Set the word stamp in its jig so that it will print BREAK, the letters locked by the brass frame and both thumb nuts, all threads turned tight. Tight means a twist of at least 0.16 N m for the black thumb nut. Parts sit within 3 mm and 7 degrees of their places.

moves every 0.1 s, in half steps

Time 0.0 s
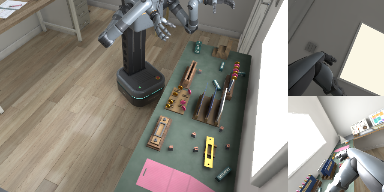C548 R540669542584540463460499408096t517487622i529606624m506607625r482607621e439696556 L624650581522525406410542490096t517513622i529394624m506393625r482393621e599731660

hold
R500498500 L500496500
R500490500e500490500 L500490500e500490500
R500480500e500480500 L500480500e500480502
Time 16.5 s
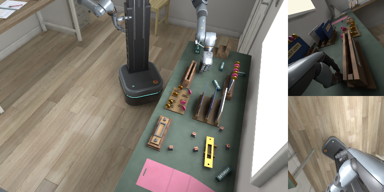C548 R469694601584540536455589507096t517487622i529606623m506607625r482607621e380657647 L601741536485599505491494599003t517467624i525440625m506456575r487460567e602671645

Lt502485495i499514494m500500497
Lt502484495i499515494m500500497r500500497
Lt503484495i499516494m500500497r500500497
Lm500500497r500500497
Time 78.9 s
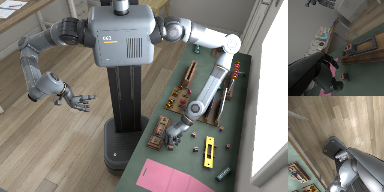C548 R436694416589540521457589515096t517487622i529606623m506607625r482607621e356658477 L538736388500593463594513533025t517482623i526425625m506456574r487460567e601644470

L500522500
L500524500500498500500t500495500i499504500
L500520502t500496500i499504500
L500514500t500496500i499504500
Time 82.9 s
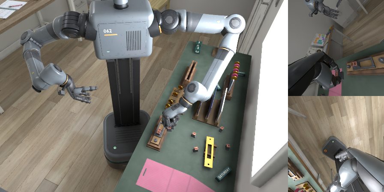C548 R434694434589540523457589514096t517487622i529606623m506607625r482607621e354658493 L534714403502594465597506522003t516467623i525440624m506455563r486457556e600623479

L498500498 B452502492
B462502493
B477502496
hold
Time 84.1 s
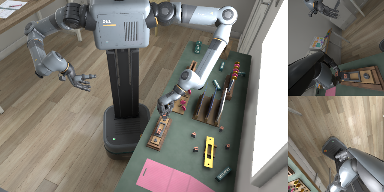C548 R431694451589540521457589515096t517487622i529606623m506607625r482607621e351658512 L529714418502594465598505520003t517467623i525440624m506455563r486457557e598623494

hold
L497506497499508504500 B500500500
L491516488499514506500
L487536480500520508500
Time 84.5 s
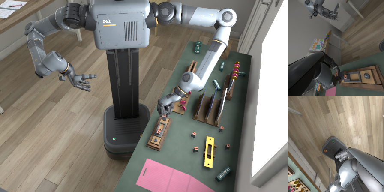C548 R431694451589540521457589514096t517487622i529606623m506607625r482607621e351658511 L529716417498594465599508515003t517467623i525440624m506455563r486457557e598627493

L489554478498524511500
L493558485500516508500
L497550495500506502500
L498536500500502500500
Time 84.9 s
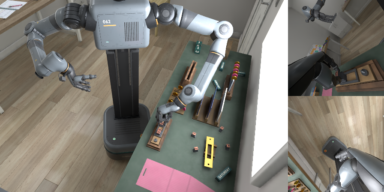C548 R431694450589540521457589515096t517487622i529606623m506607625r482607621e351658512 L527728414489593466599513503003t517467623i525440624m506455563r486457557e595639489

L498524502
hold
L500504500
hold
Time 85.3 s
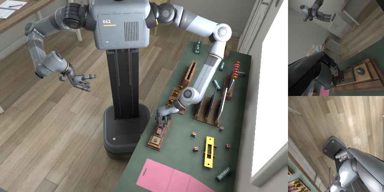C548 R431694451589540521457589515096t517487622i529606623m506607625r482607621e351658512 L526731414488593466599513502003t517467623i525440624m506455563r486457557e595642489

hold
L500500498
L501502494502500500500
L501504496
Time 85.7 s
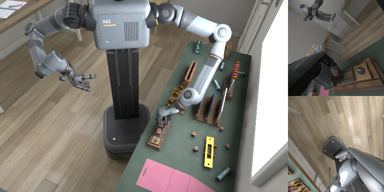C548 R431694451589540521457589515096t517487622i529606623m506607625r482607621e351658512 L527731413489593466599513502003t517467623i525440624m506455563r486457557e595642488

L500506498
L498508500
L498508500
L500508500
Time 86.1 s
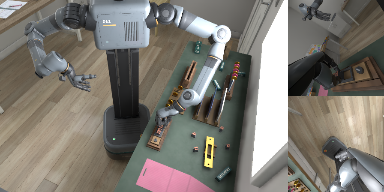C548 R431694451589540521457589515096t517487622i529606623m506607625r482607621e351658512 L526733413489593466599513502003t517467623i525440624m506455563r486457557e594643487

L500508498
L501508496
L502506498
hold
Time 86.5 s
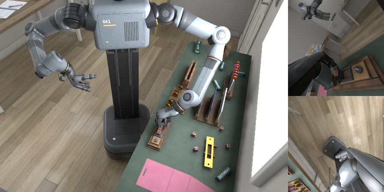C548 R431694451589540521457589515096t517487622i529606623m506607625r482607621e351658512 L526734413489593466599513502003t517467623i525440624m506455563r486457557e594644487

hold
Lt502489497i499511496
Lt501496499i500504499
Lt500501500i500499500
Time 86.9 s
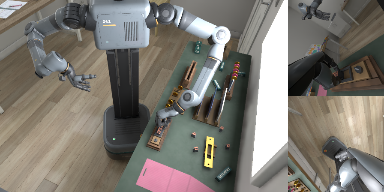C548 R431694451589540521457589515096t517487622i529606623m506607625r482607621e351658512 L526734413489593466599513502004t516468623i525439625m506455563r486457557e594644487

Lt500501500i500499500
Lt500502500i500499500
Lt500502500i500498500
Lt501506500i501494500m500501502r500501502
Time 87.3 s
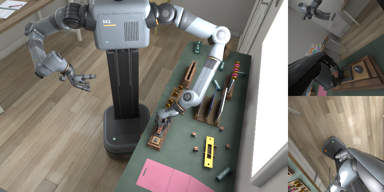C548 R431694451589540521457589515096t517487622i529606623m506607625r482607621e351658512 L526734413489593466599513502008t516470623i525437625m506455563r486457557e594644487

Lt500511500i501488500m500501505r500501505
Lt500511500m500500506r500503507
L498500500m500500506r500502507
Lm500500506
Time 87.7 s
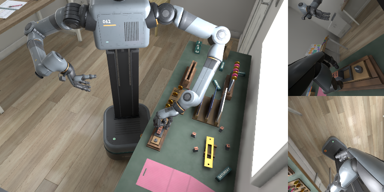C548 R431694451589540521457589515096t517487622i529606623m506607625r482607621e351658512 L526734413489593466599513502024t516481623i526426625m506456570r487460564e594644487

Lm500501505r500500503
L500500500
hold
L500498500m500500501
L500486500
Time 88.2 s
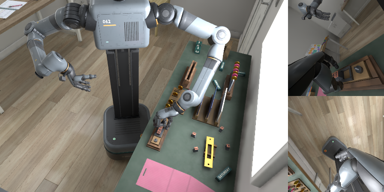C548 R431694451589540521457589515096t517487622i529606623m506607625r482607621e351658512 L526734413489593466599513502025t516482623i526425625m506457574r487460566e594644487

L502470500
L516448498502496502500
L534432496505488503500
L566430491509476502500
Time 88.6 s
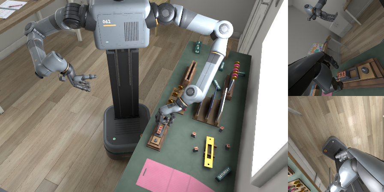C548 R431694450589540521457589515096t517487622i529606623m506607625r482607621e351658512 L530724412489594467599514507025t516482623i526425625m506456575r487460566e596636490

L596436490511464502500
L613444490511456502500
L618454493511452504500
L622462496511450504500
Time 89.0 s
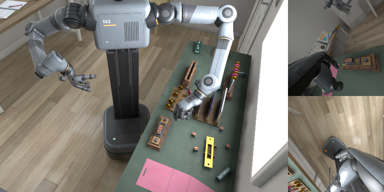C548 R431694451589540521457589515096t517487622i529606623m506607625r482607621e351658512 L553711411497596473591513539025t516482623i526425625m506456575r487460566e598622501

L625468500511448504500
L627476506510448506500
L627484510512448506500
L628496514515446505500
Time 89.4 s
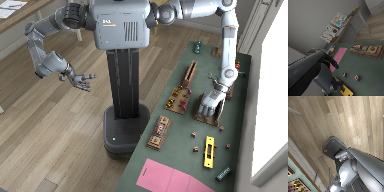C548 R431694451589540521457589515096t517487622i529606623m506607625r482607621e351658512 L582705412503598482568512573025t516482623i526425625m506456575r487460566e597612508

L625510518520444508500
L613528519521450510500
L592546518520458508500
L560554513515472503500
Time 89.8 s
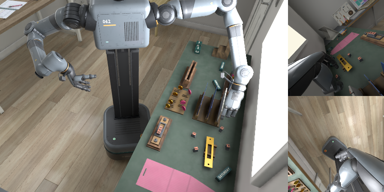C548 R431694451589540521457589515096t517487622i529606623m506607625r482607621e351658512 L606711417500600498535502594025t516482623i526425625m506456575r487460566e598614508

L530554507506486501500
L511544504502494500500
L502530502
L500514502
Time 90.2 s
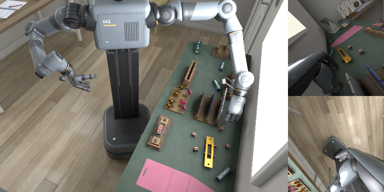C548 R431694451589540521457589515096t517487622i529606623m506607625r482607621e351658512 L611720418500600501528499596025t516482623i526425625m506456575r487460566e598620506

hold
L500500500
hold
Lt501497500i500502500
L499510496504500501500t501495500i500504500
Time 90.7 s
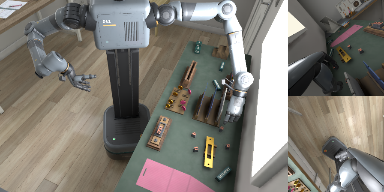C548 R431694451589540521457589515096t517487622i529606623m506607625r482607621e351658512 L611721418500600501528499596023t517481623i526426625m506456575r487460566e598620506

L501524494509500504500i499504500
L501536496507500505500t500498500
L502544498t500493499i499507499m500500498r500500498
L500546500t499500500i500501500m500499500r500500501
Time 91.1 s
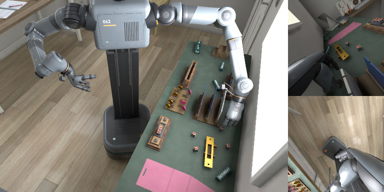C548 R431694450589540521457589515096t517487622i529606623m506607625r482607621e351658512 L611730418497600505528496596014t517475623i525432624m506456574r487460566e599626502

L498544502t500494499i499506499m500500499r500500499
L500536502500498500500t500502501i500497501m500500501r500500501
L500526498
L500514500
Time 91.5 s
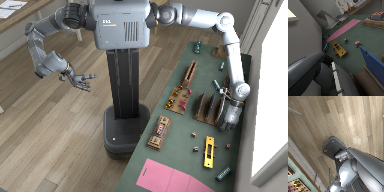C548 R431694451589540521457589515096t517487622i529606623m506607625r482607621e351658512 L611737418497600505528496596016t517476624i526431625m506456575r487460566e598633500

Li500499500
hold
hold
L500508500502500500500
L502518498
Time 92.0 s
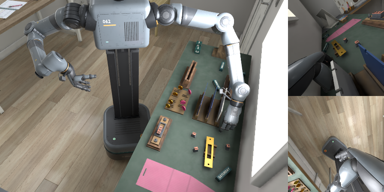C548 R431694451589540521457589515096t517487622i529606623m506607625r482607621e351658512 L611737418498600506528495596017t517477624i526430625m506456575r487460566e598633500

L500520498
L500518500
L500510500
L500504500
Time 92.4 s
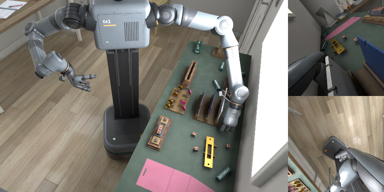C548 R431694451589540521457589515096t517487622i529606623m506607625r482607621e351658512 L611741418497600506528495596017t517477624i526430625m506456575r487460566e598636499

L500502500
hold
hold
hold
Lt500494500i499506500
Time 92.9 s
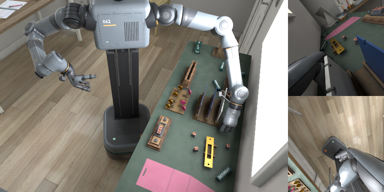C548 R431694451589540521457589515096t517487622i529606623m506607625r482607621e351658512 L611741418498600506528495596017t517477624i526430625m506456575r487460566e597637499

hold
Lt500494500i499506500
Lt500495500i499506500
Lt500495500i499506500
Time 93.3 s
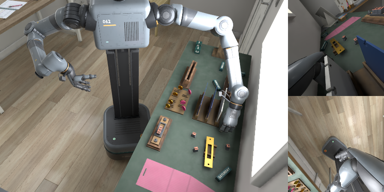C548 R431694451589540521457589515096t517487622i529606623m506607625r482607621e351658512 L611741418498600506528495596006t517470624i525438625m506456575r487460566e597637499

Lt500495500i499506500
Lt501496498i500505498
Lt501490497i499510496m500500497r500500498
Lt502484494i499515493r500500497
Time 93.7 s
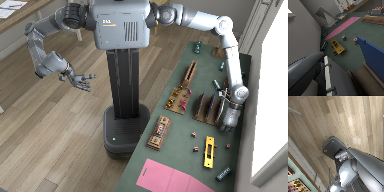C548 R431694451589540521457589515096t517487622i529606623m506607625r482607621e351658512 L611741418498600506528495596004t516469624i525440625m506456573r487460565e597637499

Lt502484495i499515494m500500497
Lt503484495i499515494m500500497r500500497
Lm500500497r500500497
Lm500500497
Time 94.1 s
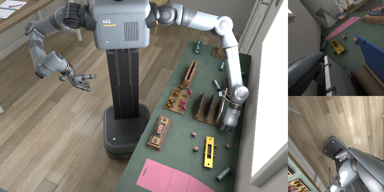C548 R431694451589540521457589515096t517487622i529606623m506607625r482607621e351658512 L611741418498600506528495596003t515468623i525441625m506456569r487460562e597637499

Lm500500497r500500497
hold
L500494500m500500497r500499497
L500484500
L500474500m500500497r500499498
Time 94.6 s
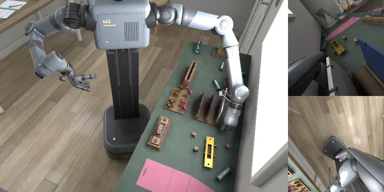C548 R431694451589540521457589515096t517487622i529606623m506607625r482607621e351658512 L611740418498600506528495596003t515468623i525441625m506456566r487459558e598635499

L500464500500502500500
L500450500
L500434500t505484495m500499499r500499499
L500426502
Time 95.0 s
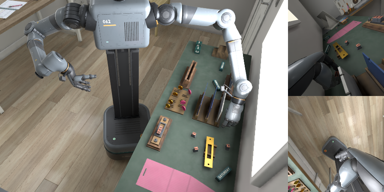C548 R431694451589540521457589515096t517487622i529606623m506607625r482607621e351658512 L611729418498600506528495596003t515468623i525441625m506456564r487458557e598627501

L500422500
L500434500
L500454500
L500476500
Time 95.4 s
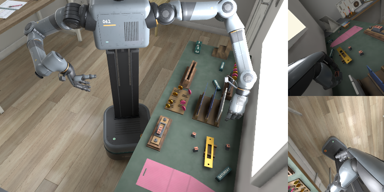C548 R431694451589540521457589515096t517487622i529606623m506607625r482607621e351658512 L611715418498600506528495596003t516468623i525441625m506455563r486458556e598618505

L500490500
L500498500
hold
hold
L490490494500496500500
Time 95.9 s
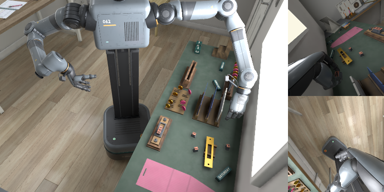C548 R431694451589540521457589515096t517487622i529606623m506607625r482607621e351658512 L611714418498600506528495596003t516468623i525441625m506455563r486458556e598617505

L478480486498490498500
L455474475490478494500
L433470466481468488500
L428472465469468482500
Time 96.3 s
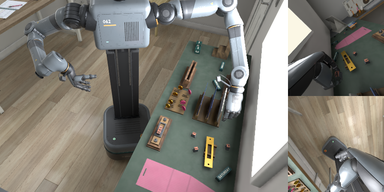C548 R431694451589540521457589515096t517487622i529606623m506607625r482607621e351658511 L602709412502600498513501599003t516468623i525441625m506455563r486458556e597612507

L433478466461470480500
L433484468458468485500
L426484462457466493500
L413482450462462505500
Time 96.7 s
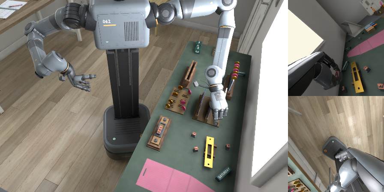C548 R431694451589540521457589515096t517487622i529606623m506607625r482607621e351658511 L587704403517594470490532594003t516468623i525441625m506455563r486458556e597613507

L403482442473456516500
L405484442483456522500
L414488448489462523500
L438492463492474518500
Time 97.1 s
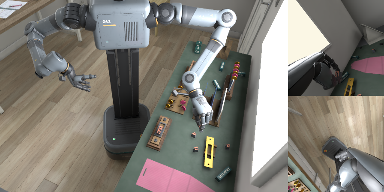C548 R431694450589540521457589515096t517487622i529606623m506607625r482607621e351658512 L566701391514591461457541580003t516468623i525441625m506455563r486458556e598629494

L462496478494484512500
L483498489497492505500
hold
hold
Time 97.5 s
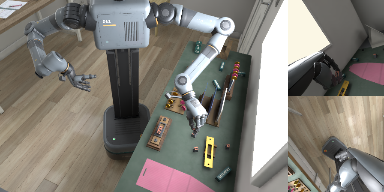C548 R431694451589540521457589515096t517487622i529606623m506607625r482607621e351658512 L561700387512590459449541576003t516468623i525441625m506455563r486458556e596634489

hold
B499500500
B493500503
B480500509
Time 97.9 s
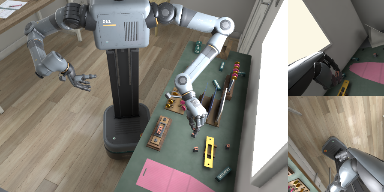C548 R431694452589540522457589515096t517487622i529606623m506607625r482607621e351658512 L561701389512591460449541576003t516468623i525441625m506455563r486458556e596634491

B466499517
B455499524
L501494514 B447499526
B442499527
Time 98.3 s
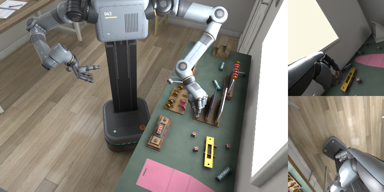C548 R433694471587540528456589511096t517487622i529606623m506607625r482607621e349658523 L567700418515590460444541572003t516468623i525441625m506455563r486458556e595634517

B440498528
B443498528
B449499523
B459499517
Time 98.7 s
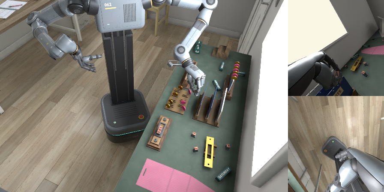C548 R432693493585540534455589508096t517487622i529606623m506607625r482607621e345658538 L571700450518590461438541567003t516468623i525441625m506455563r486458556e590634553

L498502492 B471499513
L500504490 B484500507
hold
hold
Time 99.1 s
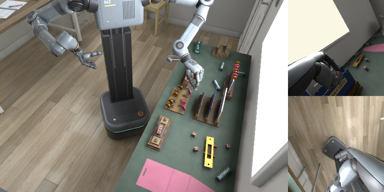C548 R432694497584540536455589507096t517487622i529606623m506607625r482607621e343658544 L571700458519590462437541566003t516468623i525441625m506455563r486458556e588634564

hold
hold
hold
hold
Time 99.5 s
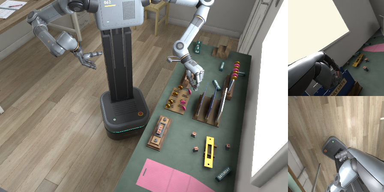C548 R432694497584540536455589507096t517487622i529606623m506607625r482607621e343658543 L571700457519590462437541566003t516468623i525441625m506455563r486458556e588634564

hold
hold
L504504507501492506500
L508510519500480510500
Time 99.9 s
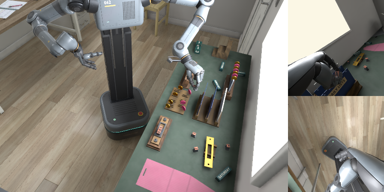C548 R432694497584540536455589507096t517487622i529606623m506607625r482607621e343658543 L572701458518591463433539563003t516468623i525441625m506455563r486458556e588634564

L516518533495462513500
L521528545492446518500
L524534550490438519500
L523534548489440517500e492534494
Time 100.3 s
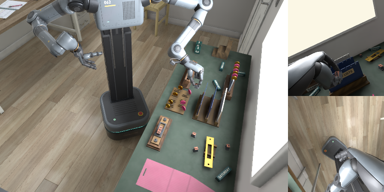C548 R432694497584540536455589507096t517487622i529606623m506607625r482607621e343658543 L576707468521591464409532528003t516468623i525441625m506455563r486458556e587640564

L517526537493454514500e494522493
L509516522498472509500e497514495
L505506511499486504500
hold
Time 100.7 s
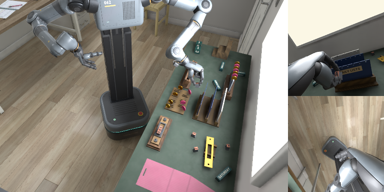C548 R432694497584540536455589507096t517487622i529606623m506607625r482607621e343658543 L579710473522591466404527509003t516468623i525441625m506455563r486458556e587643564

L500500500
hold
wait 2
B501500496
B503500486
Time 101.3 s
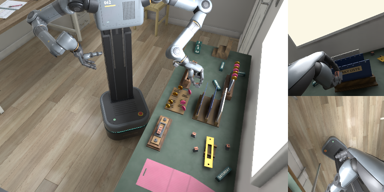C548 R432694497585540536455589507096t517487622i529606623m506607625r482607621e343658543 L578710472522591466404527510003t516468623i525441625m506455563r486458556e587643563

B506500471
L499500496t505484495 B510500456
L497500495 B513499444
R498500498 B514499436
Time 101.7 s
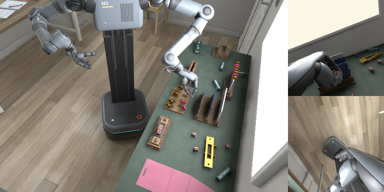C548 R423694497589540523456589514096t517487622i529606623m506607625r482607621e342658553 L564710451517591463407527524003t517468623i525441625m506455563r486458556e586644544

B515499431
R498500502 B517499428
B517499427
B516499431
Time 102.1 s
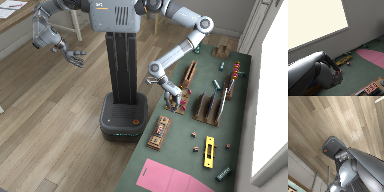C548 R409694499592540504461589523096t517487622i529606623m506607625r482607621e342658572 L537710423509591460414527543003t517468623i525441625m506455563r486458556e578644510

B514499438
B512499448
B509499460
B506500474
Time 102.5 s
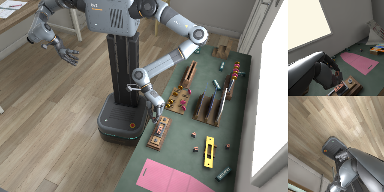C548 R400694502591540490465589528096t517487622i529606623m506607625r482607621e345658586 L515710408503591459421527556003t517468623i525441625m506455563r486458556e568644485

L502500502 B503500489
R502500500 L505500503
hold
R502498500
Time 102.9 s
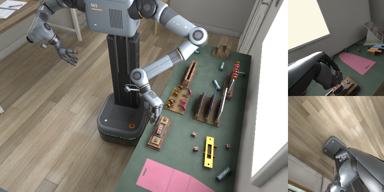C548 R399694502591540489465589529096t517487622i529606623m506607625r482607621e346658587 L514710408502591459422527556003t517468623i525441625m506455563r486458556e566643482

hold
hold
L497500507503494503500
L495500515506488507500
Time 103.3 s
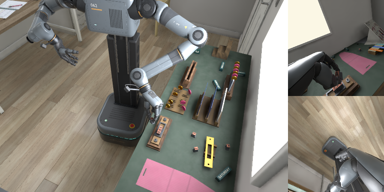C548 R399694502591540489465589529096t517487622i529606623m506607625r482607621e345658587 L513710409502592460420525554003t517468623i525441625m506455563r486458556e566644482

L492502527502478510500
L490504535498470511500
L489504531498474511500
L494504520500484508500
